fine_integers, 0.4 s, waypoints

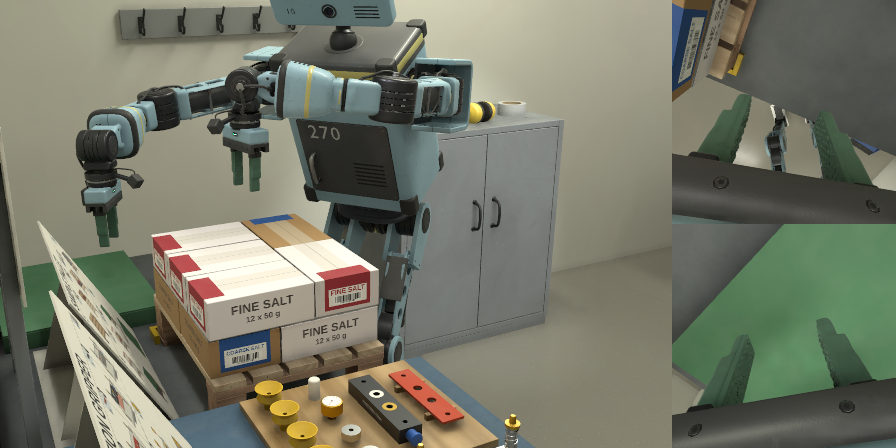R 653 -309 901, 0 3 -100, 90 44 1, 55. L 539 -8 1035, 2 -2 -100, -40 -92 1, 55. Base. Camera 1829 892 1453, -84 -44 -31, -47 88 -1
65252,-30862,90056,-16578,-26509,-329,5491,53942,-779,103490,30626,-6432,356,5512,0,0,0

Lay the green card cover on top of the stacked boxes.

65222,-30440,83667,-9913,-29629,-366,5491,53952,-791,103447,29843,-9544,491,5512,-13,-18,0
